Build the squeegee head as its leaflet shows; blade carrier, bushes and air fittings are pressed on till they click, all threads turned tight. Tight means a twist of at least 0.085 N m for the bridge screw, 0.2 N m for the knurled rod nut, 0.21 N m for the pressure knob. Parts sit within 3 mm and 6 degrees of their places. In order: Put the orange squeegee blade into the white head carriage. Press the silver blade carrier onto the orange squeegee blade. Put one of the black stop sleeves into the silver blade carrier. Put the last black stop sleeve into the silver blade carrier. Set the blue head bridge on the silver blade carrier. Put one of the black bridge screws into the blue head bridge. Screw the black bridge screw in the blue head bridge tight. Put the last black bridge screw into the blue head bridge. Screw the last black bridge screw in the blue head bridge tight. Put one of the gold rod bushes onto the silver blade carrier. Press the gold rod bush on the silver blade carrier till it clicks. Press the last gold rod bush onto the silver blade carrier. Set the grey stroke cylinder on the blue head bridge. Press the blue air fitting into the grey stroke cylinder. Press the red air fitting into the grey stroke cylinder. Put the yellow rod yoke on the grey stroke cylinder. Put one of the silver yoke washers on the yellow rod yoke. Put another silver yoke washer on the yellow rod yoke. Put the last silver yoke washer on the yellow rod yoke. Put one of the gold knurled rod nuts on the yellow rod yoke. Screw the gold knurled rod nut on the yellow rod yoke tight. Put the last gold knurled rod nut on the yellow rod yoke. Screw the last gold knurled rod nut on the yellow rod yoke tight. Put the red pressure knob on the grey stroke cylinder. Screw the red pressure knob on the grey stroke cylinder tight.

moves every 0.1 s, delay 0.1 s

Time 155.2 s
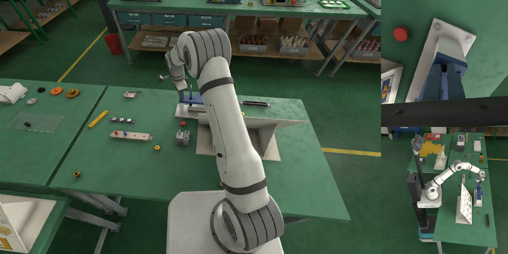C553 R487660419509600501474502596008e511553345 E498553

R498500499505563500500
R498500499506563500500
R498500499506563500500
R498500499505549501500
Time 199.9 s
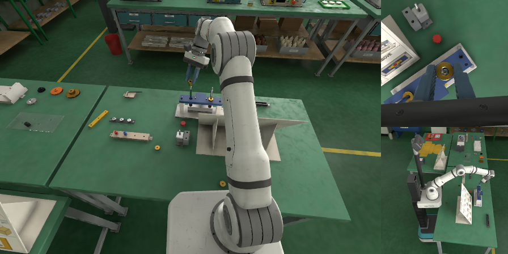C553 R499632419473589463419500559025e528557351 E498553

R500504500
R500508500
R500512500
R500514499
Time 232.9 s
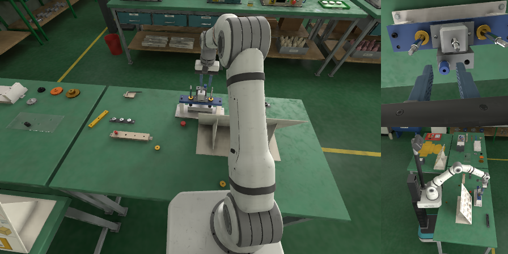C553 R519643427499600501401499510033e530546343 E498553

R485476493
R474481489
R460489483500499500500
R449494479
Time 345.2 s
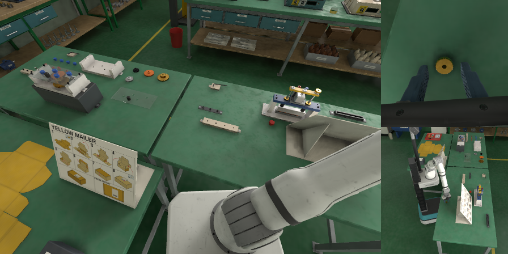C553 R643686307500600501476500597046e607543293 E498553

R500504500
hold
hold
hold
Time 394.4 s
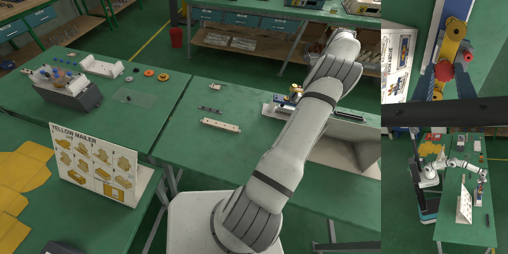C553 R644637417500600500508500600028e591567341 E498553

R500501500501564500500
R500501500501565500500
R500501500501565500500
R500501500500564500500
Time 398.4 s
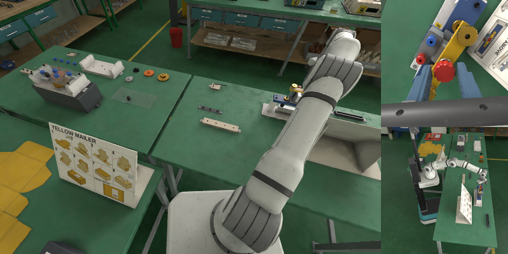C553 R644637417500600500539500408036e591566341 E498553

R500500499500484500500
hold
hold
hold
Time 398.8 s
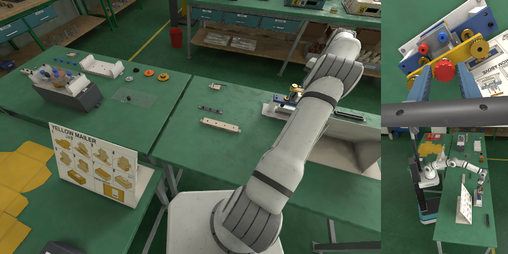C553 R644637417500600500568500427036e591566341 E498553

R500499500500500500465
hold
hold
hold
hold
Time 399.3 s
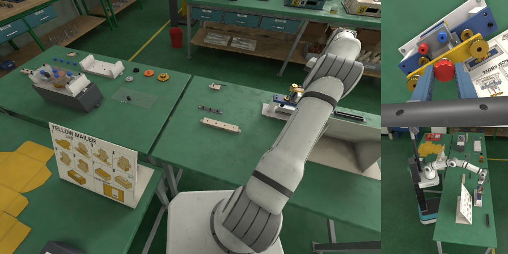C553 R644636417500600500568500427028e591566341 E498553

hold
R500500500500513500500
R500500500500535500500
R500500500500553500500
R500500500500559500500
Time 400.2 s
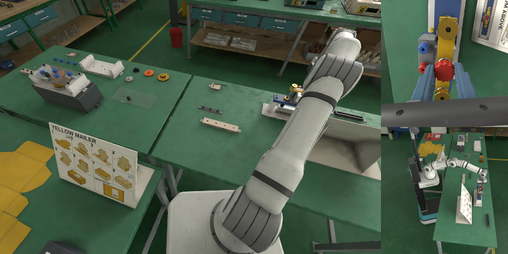C553 R644636417500600500473500404027e591566341 E498553

R500500500500561500500
R500500500500561500500
R500500500500560500500
R500500500500560500500
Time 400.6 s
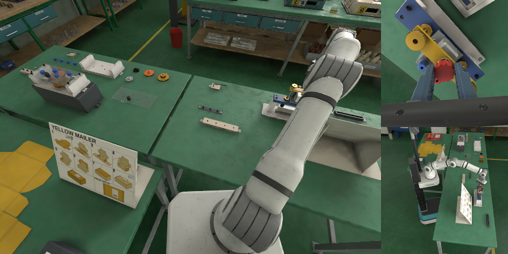C553 R644636417500600500410500457027e591567341 E498553

R500500500501561500500
R500500499501561500500
R500500499500561500500
R500500500500560500500
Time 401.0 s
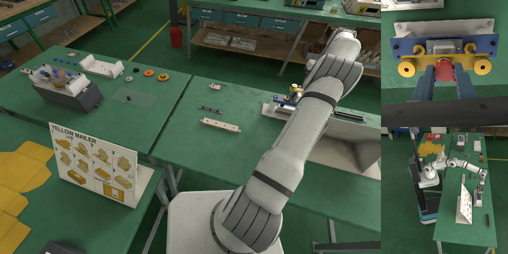C553 R644637417500600501408500538027e591566341 E498553

R500500500500560500500
R500500499500561500500
R500500499500561500500
R500500499500561500500
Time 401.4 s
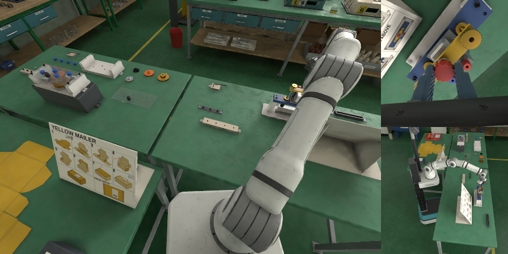C553 R644637417500600500467500594027e591566341 E498553

R499500500500560500500
R499500500500560500500
R499500500501561500500
R499500500501561500500
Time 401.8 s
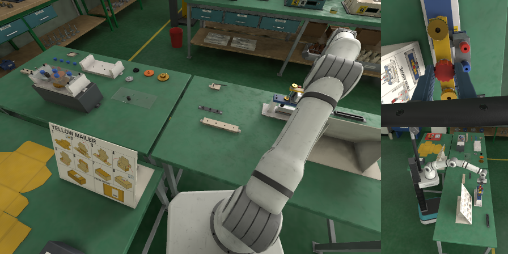C553 R644637417500600500548500588027e591566341 E498553

R499500500501561500500
R499500500500560500500
R499500501500560500500
R500500501500561500500
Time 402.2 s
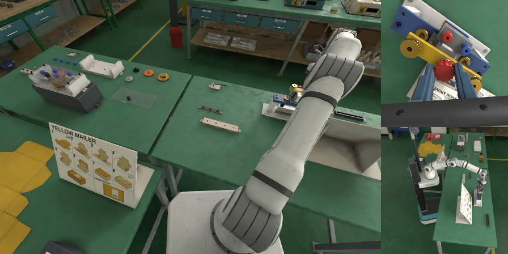C553 R644637417500600500597500523027e591566341 E498553

R500500500501548500500
R500500500501526500500
hold
hold
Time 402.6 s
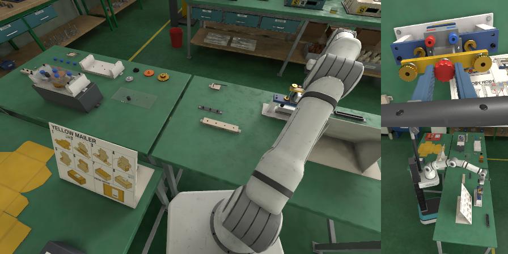C553 R644637417500600501592500460028e591566341 E498553

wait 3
R500501501
hold
hold
R500501501500494500510
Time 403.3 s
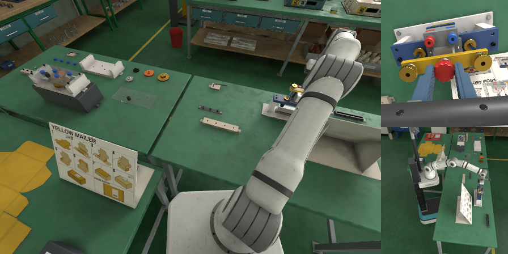C553 R644637417500600500591500459028e591566341 E498553

R500501501500485500508
R501501501500466500500
R501500500500448500500
R500499499500438500500
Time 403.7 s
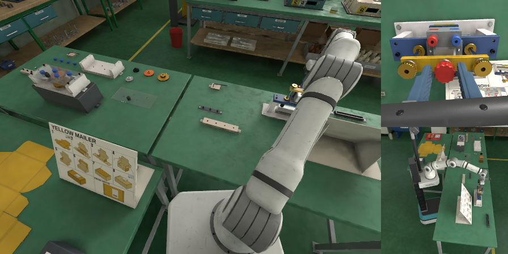C553 R644637417500600500598500480036e591567341 E498553

R500499499500436500500
R500500500500436500500
R500500500500436500500
R500500500500436500500
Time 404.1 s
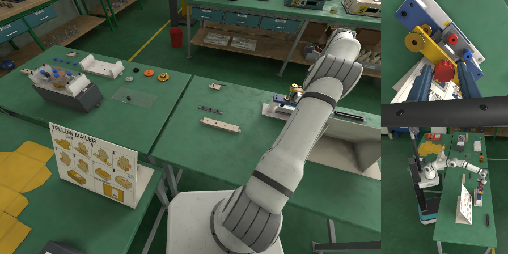C553 R644637417500600500578500562036e591567341 E498553

R500499500500436500500
R500499500500436500500
R500500500500436500500
R500500500500436500500
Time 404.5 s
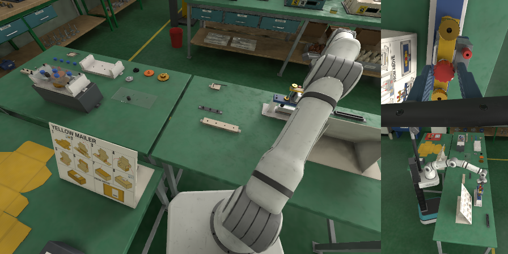C553 R644637417500600501501499600036e591567341 E498553

R500500500500436500500
R500500500500436500500
R500500500500436500500
R500499500500436499500
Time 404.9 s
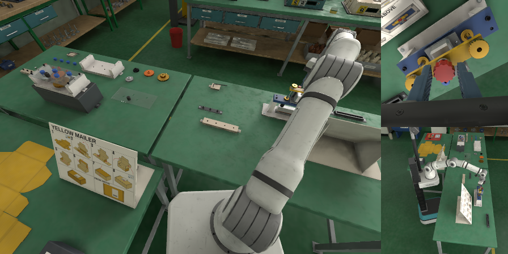C553 R644637417500600501423499564036e591567341 E498553

R500499500500436499500
R500499499499436499500
R500500500499436500500
R500500500499436500500
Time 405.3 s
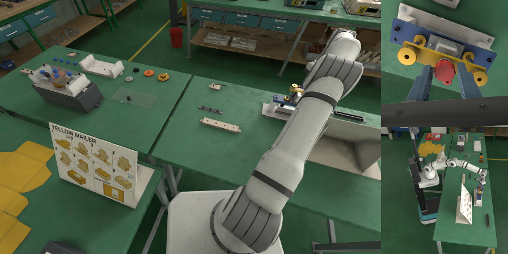C553 R644637417500600501402500481036e591566341 E498553

R500500500500436500500
R499500499500436500500
R499500499500436500500
R500500500500436500500
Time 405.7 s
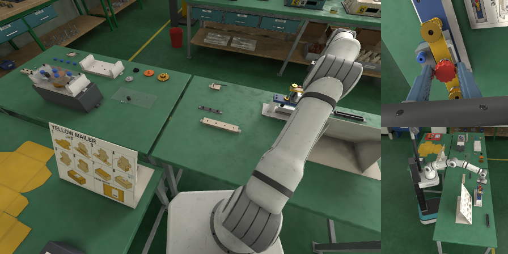C553 R644637417500600500453500412036e591567341 E498553

R500499500500436500500
R500499500500436500500
R500500499500440500500
R500500500500461500500
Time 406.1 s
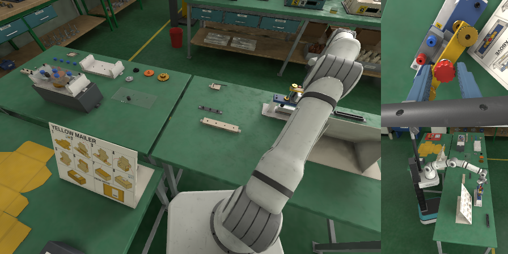C553 R644637417500600500539500408036e591567341 E498553

R500500500500484500500
hold
hold
R500500499500500500465
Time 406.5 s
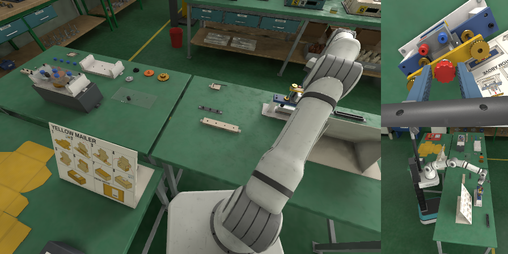C553 R644637417500600500568500427036e591567341 E498553

hold
hold
R500499500
R500499500500504500500
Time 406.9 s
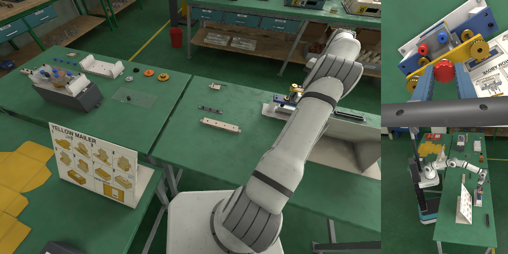C553 R644637417500600500568500427028e591566341 E498553

R500499500500523500500
R500499500500545500500
R500499500501558500500
R500499500501560500500
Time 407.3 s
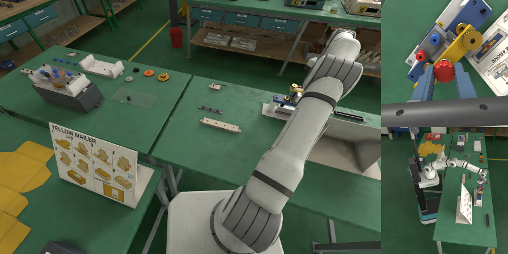C553 R644637417500600500534500406028e591567341 E498553

R500499501500561500500
R501499501500561500500
R501499501500561500500
R500499500501560499500
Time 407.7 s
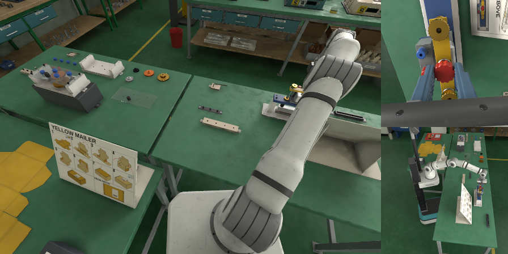C553 R644637417500600500453500412028e591567341 E498553

R500499500501560499500
R501499500501561500500
R501499501500561500500
R500499500500561500500
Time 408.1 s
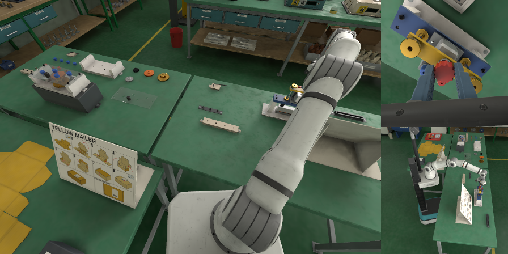C553 R644637417499600500403500477028e591567341 E498553

R500499500501560499500
R500499500501560499500
R501499500500561500500
R501499500500561500500
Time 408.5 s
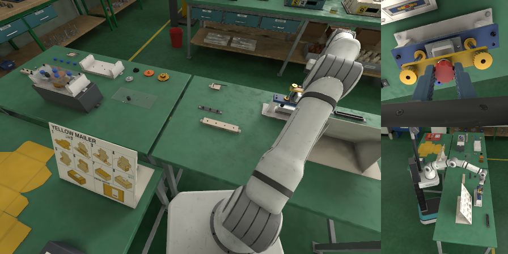C553 R644637417500600500417500556028e591566341 E498553

R500499500500561500500
R500499500501560499500
R500499500500560500500
R500499500500561500500
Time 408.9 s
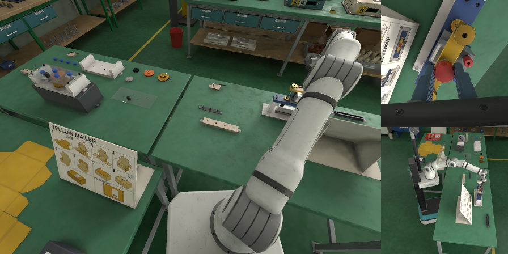C553 R644637417500600500487500599028e591567341 E498553

R500499500500561500500
R500499500501561500500
R500499500501560500500
R500499500500560500500
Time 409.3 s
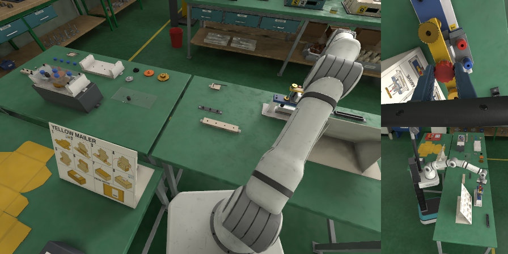C553 R644637417500600500565500576028e591567341 E498553

R500499500500561500500
R500499500501561500500
R500499500501561500500
R500499500500557500500
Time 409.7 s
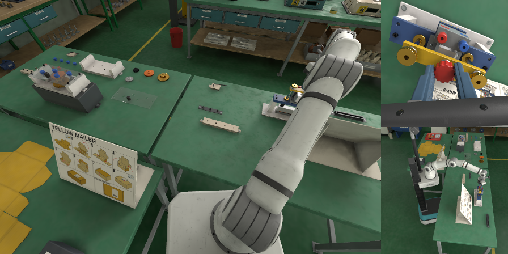C553 R644637417500600501600500502028e591566341 E498553

R500499501500537500500
hold
R500499500501503499500
hold
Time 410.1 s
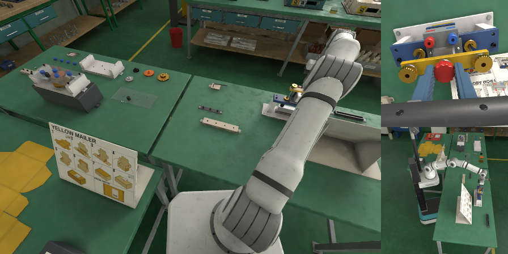C553 R644637417500600500592500460028e591567341 E498553

hold
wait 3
R500498501
hold
hold
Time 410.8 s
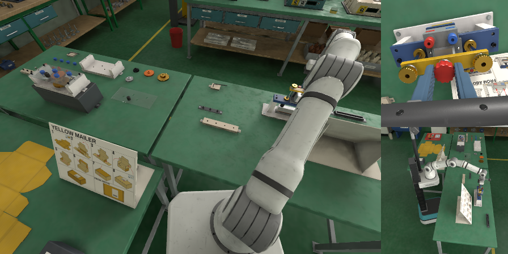C553 R644637417500600500591500459028e591566341 E498553

hold
R500498500500494500510
R500498500500484500508
R500498500500466500500
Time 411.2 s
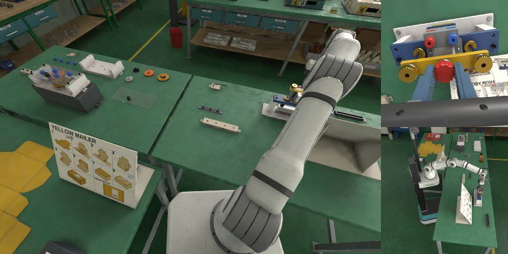C553 R644637417500600500593500464028e591567341 E498553

R500499500500449500500
R500501500500439500500
R500501500500436500500
R500500499500436500500
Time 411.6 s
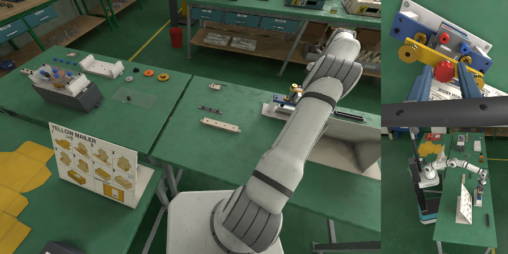C553 R644637417500600500594500533036e591567341 E498553

R500500499500436500500
R501500499500436500500
R500500500500436500500
R500499500500436500500
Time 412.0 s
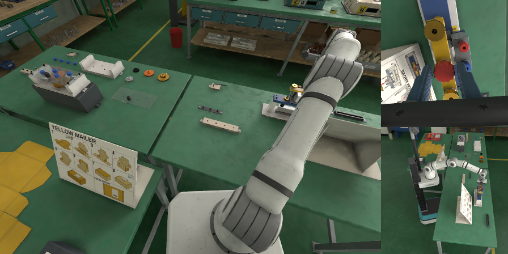C553 R644637417500600501534500594036e591566341 E498553

R500500500500436500500
R500500500500436500500
R500500500500436500500
R500499500500436499500
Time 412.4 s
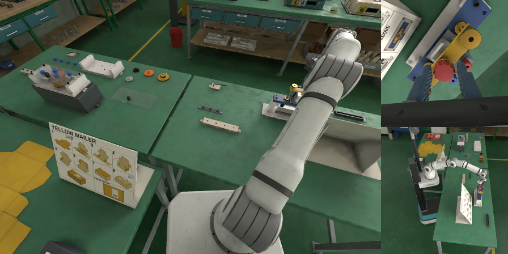C553 R644637417500600501448499586036e591567341 E498553

R500500500500436499500
R500500500499436500500
R500500500499436500500
R500500500500436500500
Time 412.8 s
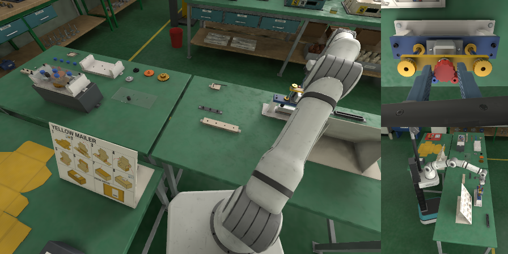C553 R644637417500600500401500514036e591567341 E498553

R499499499500436500500
R500499499500436500500
R500500500500436499500
R500500500500436500500
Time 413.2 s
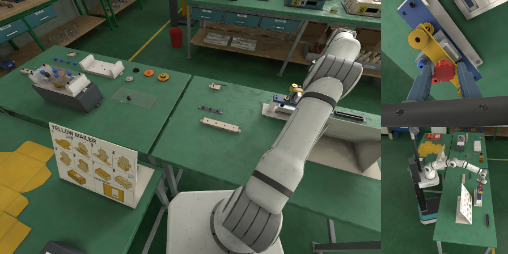C553 R644637417500600501427500432036e591567341 E498553

R499499500500436500500
R500499500500436500500
R500500500500436499500
R500500499500436499500
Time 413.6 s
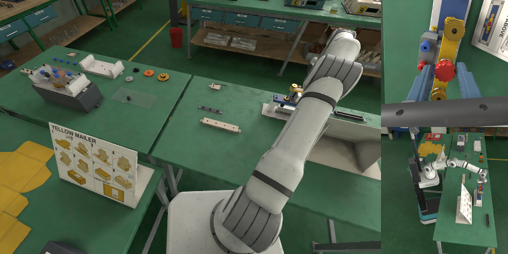C553 R644637417500600501507501400036e591567341 E498553

R500500499500440500500
R500500500500460500500
hold
R500499500
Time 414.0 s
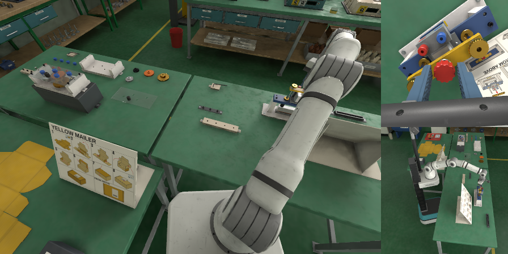C553 R644637417500600501568500427036e591566341 E498553

hold
hold
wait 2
R500501500
hold
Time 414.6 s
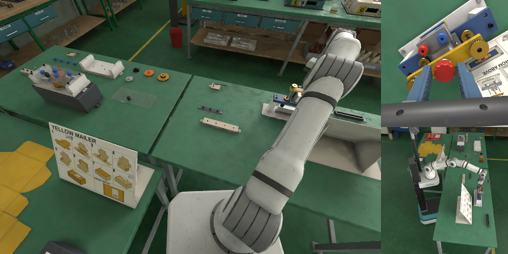C553 R644637417500600501568500427036e591566341 E498553

hold
hold
R500499499500500500465
hold
hold
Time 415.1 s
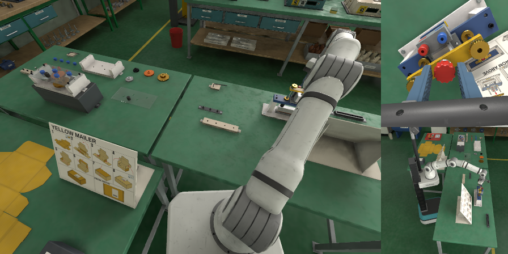C553 R644637417500600501568500427036e591566341 E498553

R500500500
R500500500500503500500
R500500500500523500500
R500500500500545500500
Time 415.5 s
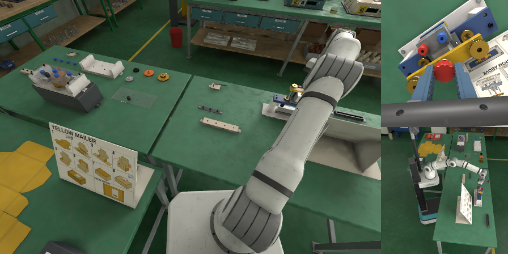C553 R644637417500600501567500426028e591566341 E498553

R500500500500558500500
R500500500500560500500
R500500500500560500500
R500500500501561500500
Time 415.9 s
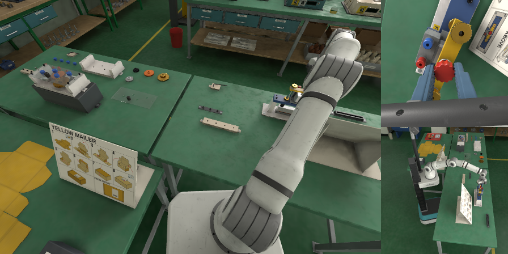C553 R644637417500600500503500400028e591566341 E498553

R500500500501561500500
R500500501501561500500
R500500501501560500500
R500500501501560500500
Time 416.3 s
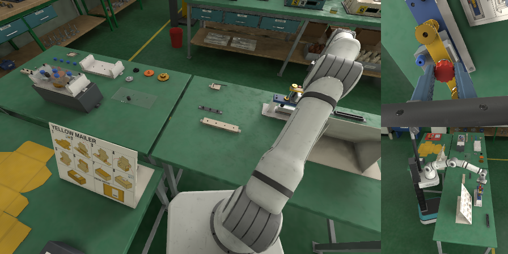C553 R644637417500600500428500431028e591567341 E498553

R500500500501561500500
R501500500501561500500
R501500500501561500500
R501500500501560500500
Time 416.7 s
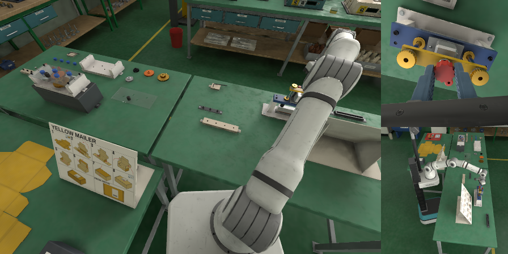C553 R644637417500600500400500508028e591567341 E498553

R501500500501560499500
R501500500500561499500
R500500500500561500500
R500500500500561500500
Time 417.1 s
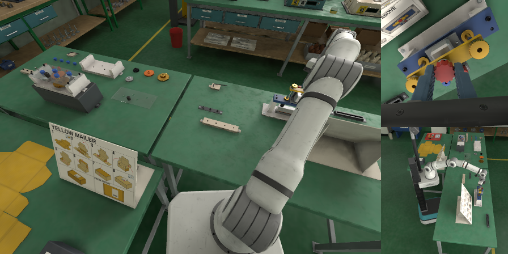C553 R644637417500600500439500579028e591567341 E498553

R500500500500560500500
R500500500500560500500
R500500500500561500500
R500500500500561500500
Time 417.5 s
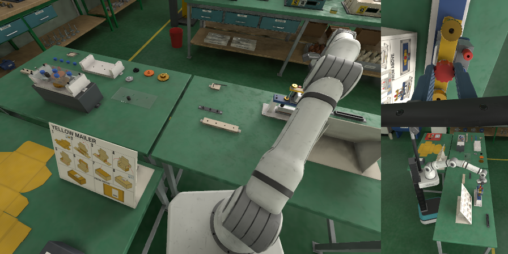C553 R644637417500600500518500598028e591567341 E498553

R500500500500561500500
R500500500500560500500
R500500500500561500500
R500500500500561500500
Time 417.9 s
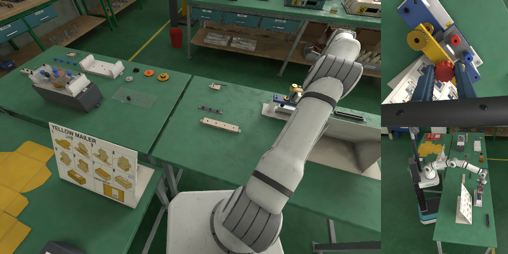C553 R644637417500600500585500552028e591567341 E498553

R500500500500561500500
R500500500500556500500
R500500500500537500500
R500500500500516500500
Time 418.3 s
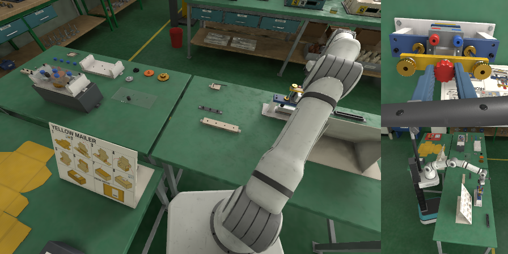C553 R644637417500600500596500472028e591567341 E498553

hold
hold
R500500500500494500510
R500500500500485500508
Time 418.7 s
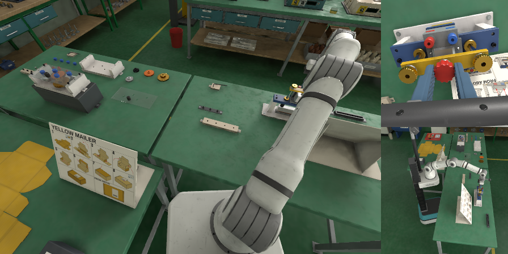C553 R644637417500600500591500459028e591567341 E498553

R500500500500467500500
R500500500500450500500
R500500500500440500500
R500500500500438500500
